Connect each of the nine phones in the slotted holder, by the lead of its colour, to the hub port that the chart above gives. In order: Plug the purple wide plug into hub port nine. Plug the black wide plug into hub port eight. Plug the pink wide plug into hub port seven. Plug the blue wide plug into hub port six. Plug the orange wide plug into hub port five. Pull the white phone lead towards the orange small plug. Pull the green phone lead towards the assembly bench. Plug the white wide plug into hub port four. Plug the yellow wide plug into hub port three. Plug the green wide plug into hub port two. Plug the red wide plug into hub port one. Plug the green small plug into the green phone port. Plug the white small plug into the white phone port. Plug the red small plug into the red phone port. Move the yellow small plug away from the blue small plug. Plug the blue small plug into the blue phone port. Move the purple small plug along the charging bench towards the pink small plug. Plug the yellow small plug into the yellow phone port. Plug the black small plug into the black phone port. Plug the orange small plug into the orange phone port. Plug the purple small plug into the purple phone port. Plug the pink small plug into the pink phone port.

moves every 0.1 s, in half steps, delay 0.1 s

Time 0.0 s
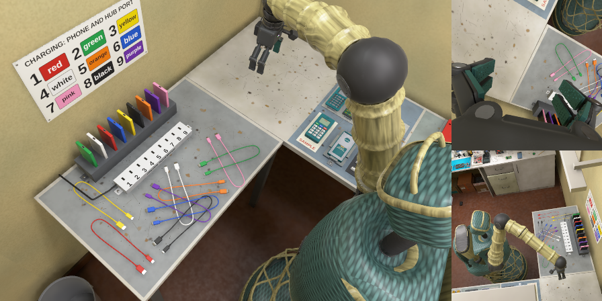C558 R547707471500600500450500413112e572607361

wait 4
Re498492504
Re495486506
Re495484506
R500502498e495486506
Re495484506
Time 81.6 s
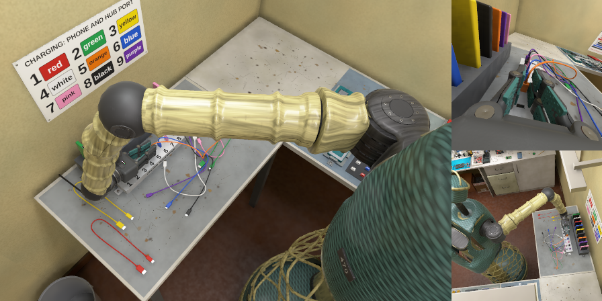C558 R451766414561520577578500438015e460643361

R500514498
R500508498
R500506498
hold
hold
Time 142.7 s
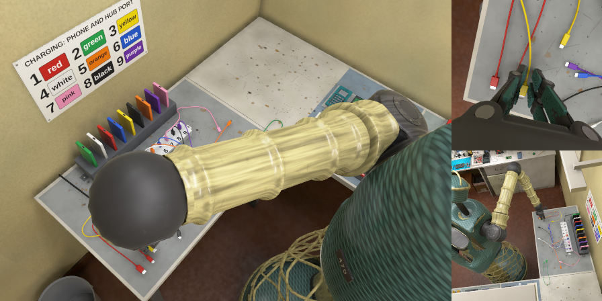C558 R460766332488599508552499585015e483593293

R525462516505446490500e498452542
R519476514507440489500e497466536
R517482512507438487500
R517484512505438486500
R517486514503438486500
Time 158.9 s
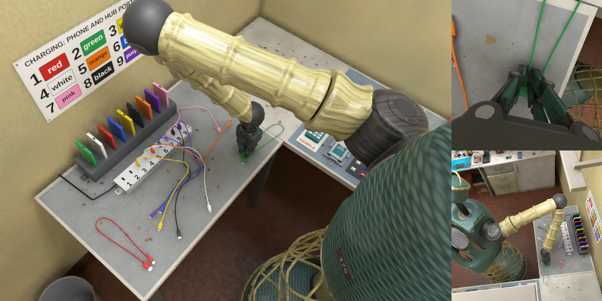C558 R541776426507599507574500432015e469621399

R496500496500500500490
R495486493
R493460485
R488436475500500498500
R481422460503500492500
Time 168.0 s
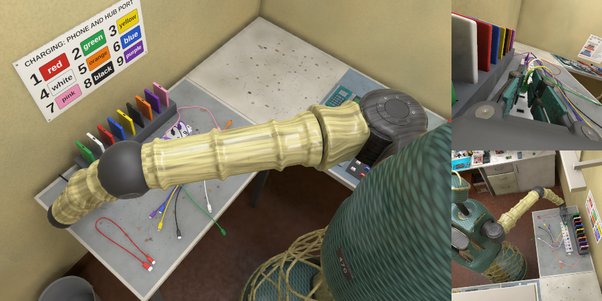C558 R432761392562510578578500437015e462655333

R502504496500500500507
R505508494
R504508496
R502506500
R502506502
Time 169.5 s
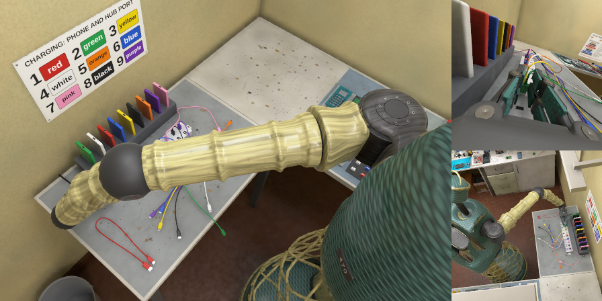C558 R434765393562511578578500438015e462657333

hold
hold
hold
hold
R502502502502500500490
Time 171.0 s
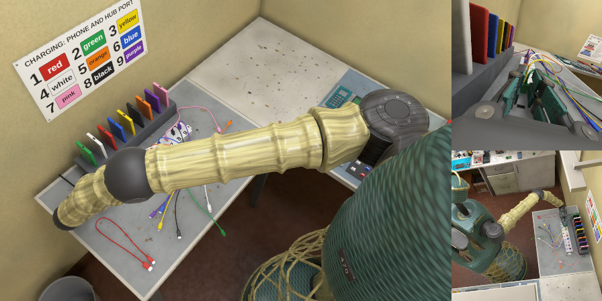C558 R434766393562508578578500437015e463662334

R500508498
R500506498
R500506500
hold
hold
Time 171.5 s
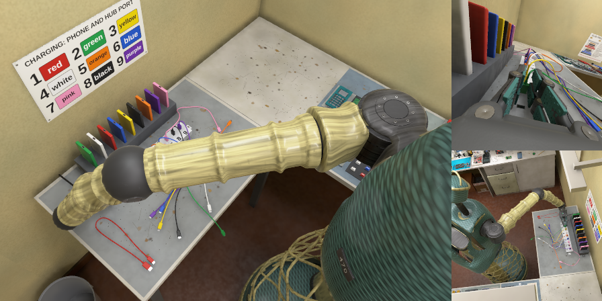C558 R434766393562509578578500437015e463660333

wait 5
R500506500498500502513
hold
hold
hold
R499496494
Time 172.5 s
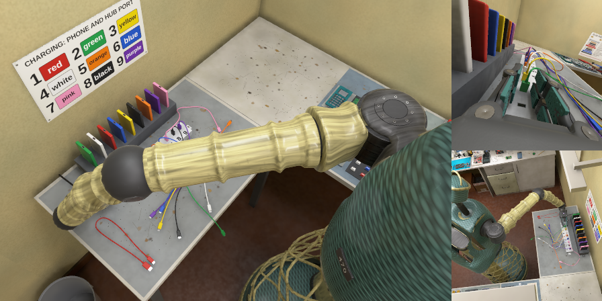C558 R434767393562511578578500437028e463660334

R491496485
R480488474
R473472465
R473444460
R483414460500500498500
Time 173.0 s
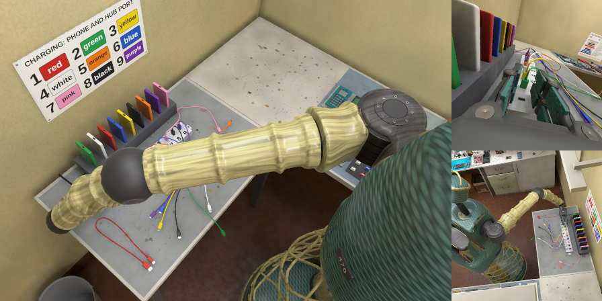C558 R429763387562511578578500437028e463656330

R496406455490498497500
R511430441470494495500
R522460436454490494500e502370496
R525482440444486495500
R525494446440484497500
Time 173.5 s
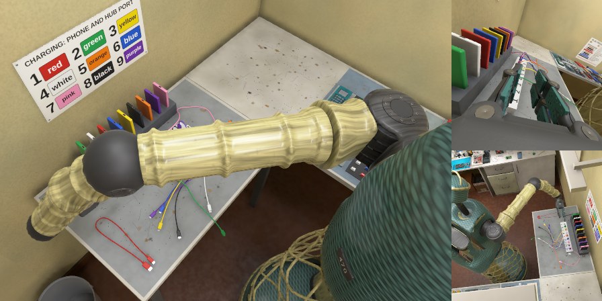C558 R431745373558528577581483445028e463624326

R525500446438480497500
R527502444440476499500
R527502444442474501500
R527502444444470503500
R527504446445468505500
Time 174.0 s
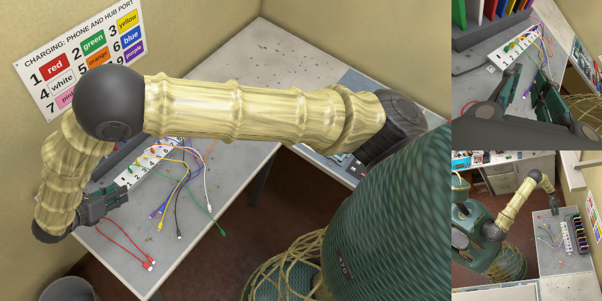C558 R438745358542566562590460481028e467597338

R527506444447466505500e518434574
R527508442449464508500
R527510442451462512500
R525510442455460514500
R523514440456456516524
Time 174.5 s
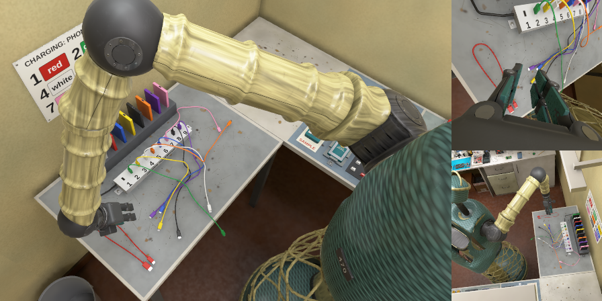C558 R445747342518592534591471531028e472582353

R526520438460454517500
R528532434464456517500
R528550430475462514500e497514421
R526566436483472509500e492538391
R518574455492486503500e493554379
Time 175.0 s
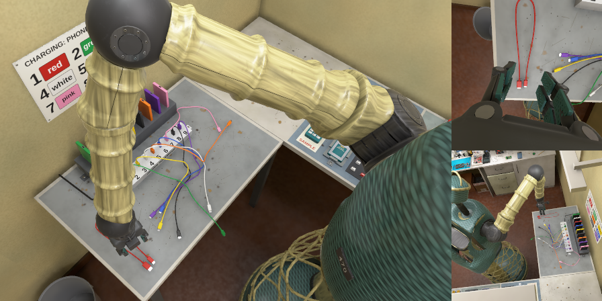C558 R452756324497600507573498569052e473583338

R510566477498496502500e495556401
R505548490e498542434
R502526500e499526464
R500510500e502510482
Re501504492
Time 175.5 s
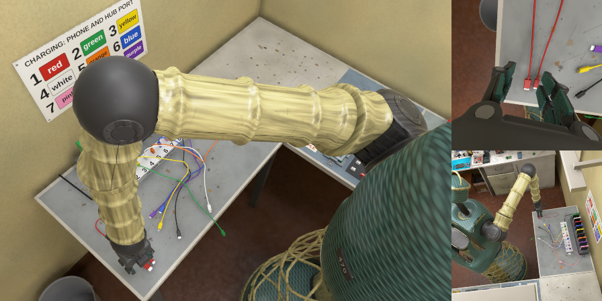C558 R454770320495600505570500571052e472592323

hold
hold
R498502504500500500462
R493502507
R487504513502496502500
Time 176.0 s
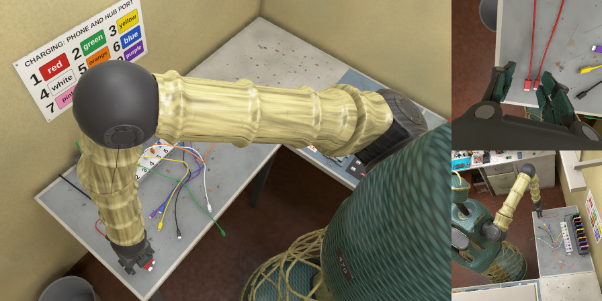C558 R453770320495600505570500571044e471593325

R484506517504492504500
R487510513506488505500
R489510509507486507500e537526373
R489512509507486509500e549536350
R490514505505486508500e545542375
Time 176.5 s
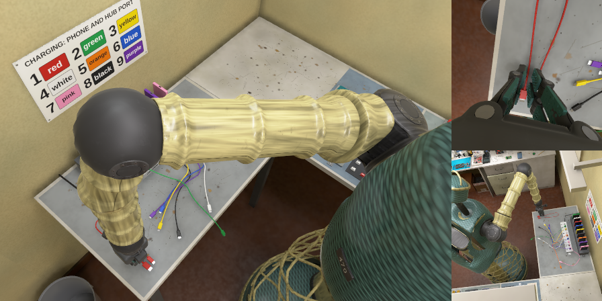C558 R450772324490599508563500578014e477598301

R492518503505490507500e532544412
R496518504
R498512502502498502510
R500506498e500508496
Re497500506
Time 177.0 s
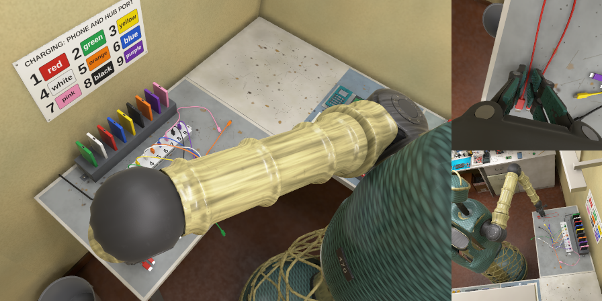C558 R448776325486598510558500581021e481604290

hold
R502502500
R504500500
R508500497
R513502491498500498500e493494515
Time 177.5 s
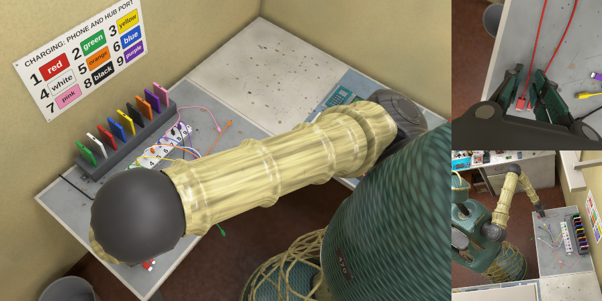C558 R449776324486598510558500581024e482605289

R519502488496502496500
R521504490495502493500
R523506488495502493500
R517506489497502494500
R513508491496500496488
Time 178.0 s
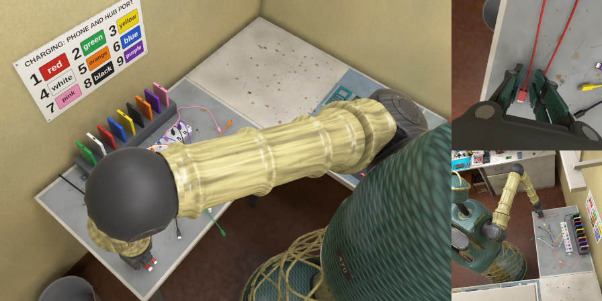C558 R454776322490599507559500581024e477601299

hold
R503508494
R500506496
hold
hold
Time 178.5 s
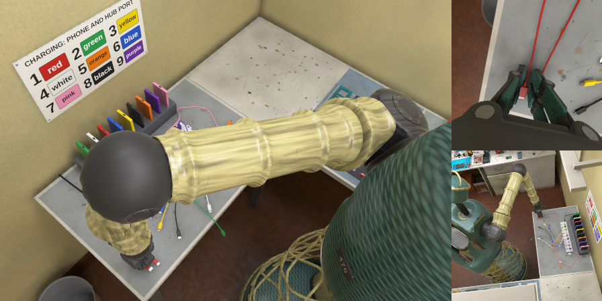C558 R455777321492599506559500581015e476601301

R498496496500500500490
R496482496500502500500
R488456495
R478434494500504500500
R463420491498512502500e485424629
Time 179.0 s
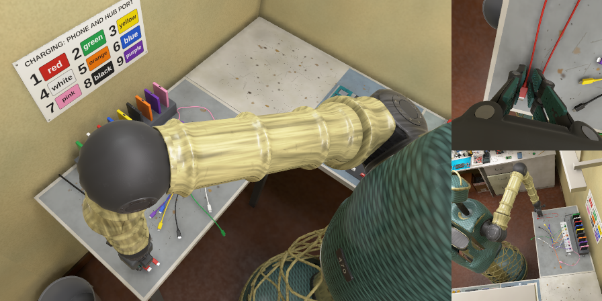C558 R453770320492599507560500580015e475592311

R451414492498520502500e490428640
R440414493496530502500e497440626
R434418496496540502500e502452609
R431426506500546500500e504468589
R428434516504550496500e502482566
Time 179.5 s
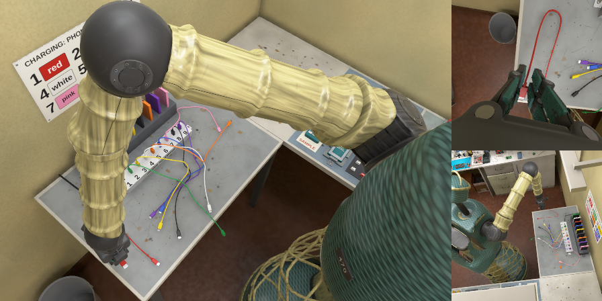C558 R438748319492599507579502561015e475577342

R432448524515548491500e497500534
R437462529525546488500e490518501
R443472531533544485500e487532471
R451478534540540481500
R458484538544538482500
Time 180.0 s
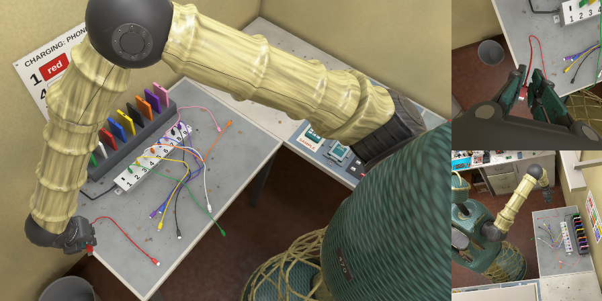C558 R421736326510596527597484520015e473582342

R462490543546536484500
R468496549549534486500
R475500554551532486500
R483506557553528489500
R491512561553526491500
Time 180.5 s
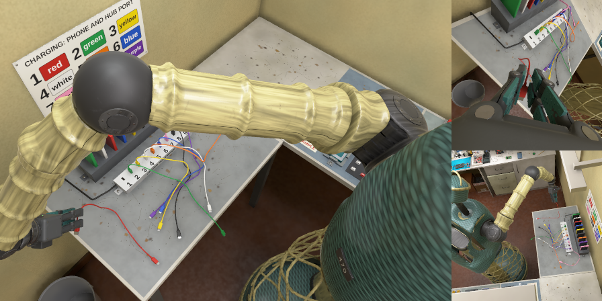C558 R412734339537574556593470478015e467603327

R500518568555524493500
R509524575557522495500
R519530578557518495500
R525534581555514493500
R531538585553510491500
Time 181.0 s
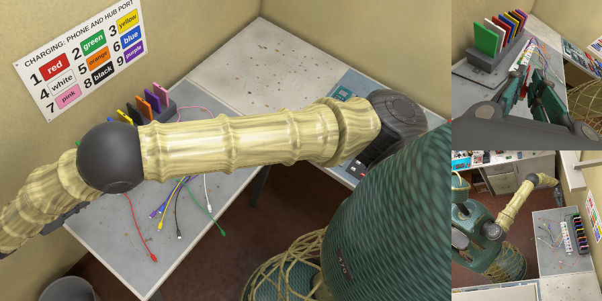C558 R414739358556537574582483446015e464632321

R536542588549508490500
R541548586539504491500
R545554584529502494500
R540554572518500498500e499560532
R533552557508500499500
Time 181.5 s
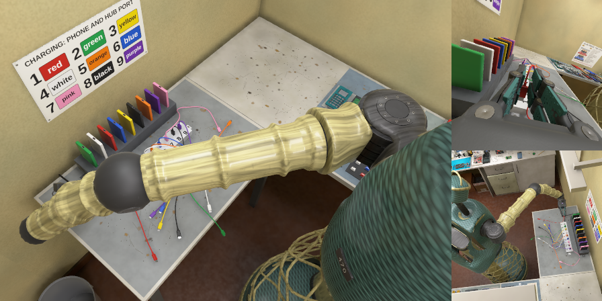C558 R425752381563505578578499437015e463656327

R521540534
R511528515
R504514502
hold
R500500500
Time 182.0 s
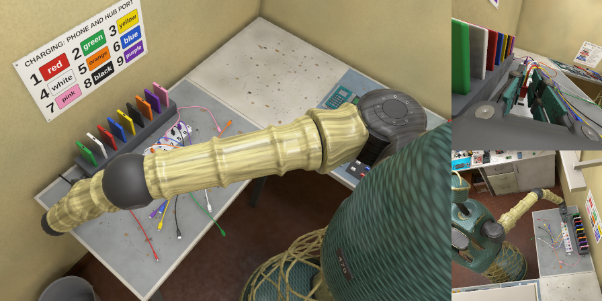C558 R429760388563503578578499437015e464661330

hold
hold
hold
hold
hold
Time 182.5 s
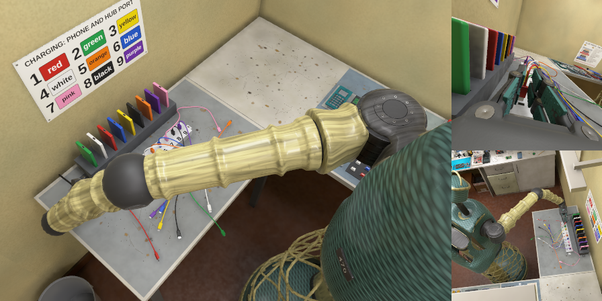C558 R429760388563503578578499437015e464661330

hold
hold
hold
hold
R503504494500500500507
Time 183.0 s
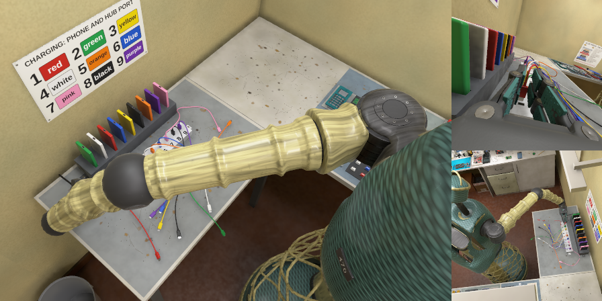C558 R428760388563503578578499437015e464661330

R505508492
R505508494
R504506500
R504506502
R504506502
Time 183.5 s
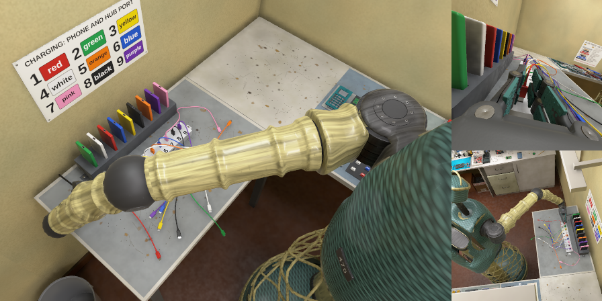C558 R429762387563503578578499437015e464663330

R502506500
R500506500
R496504496498500504500
R495502492493500505500
R493500489491498507500
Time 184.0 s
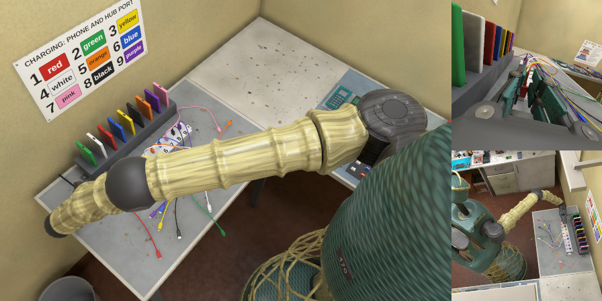C558 R430763387563504578578500437015e464663330

R493500489491498507500
R493500489
hold
hold
R498502498
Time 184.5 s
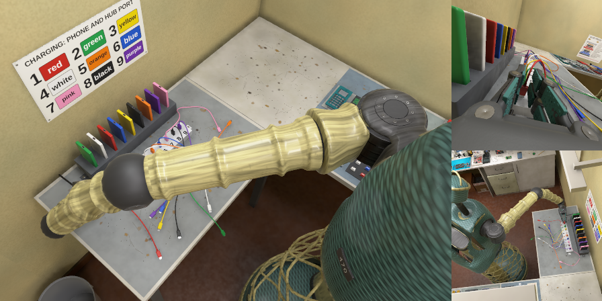C558 R428763386562509578578500438015e464661329

hold
R500502500
R500502500498500502490
hold
hold
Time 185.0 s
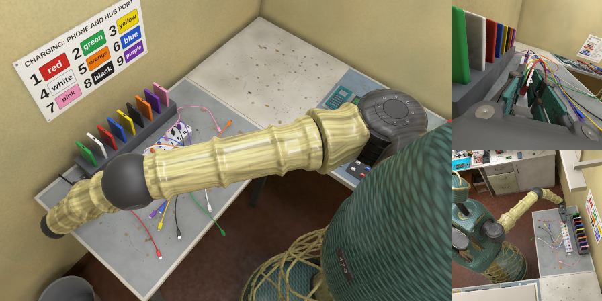C558 R428763386562510578578500438015e464660329

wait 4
R500510500
R500518500
R500524500
R500528500
R500528500
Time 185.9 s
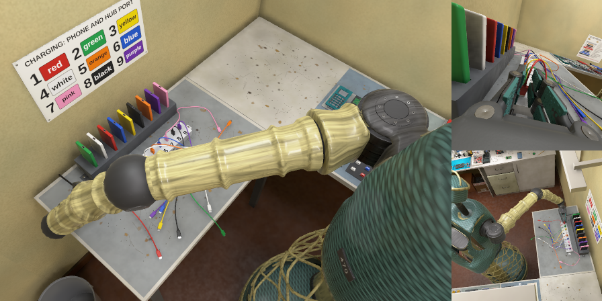C558 R428764385562509578578500438015e464664330

R500522500496500502500
R496502496
R496496496
hold
R496496496
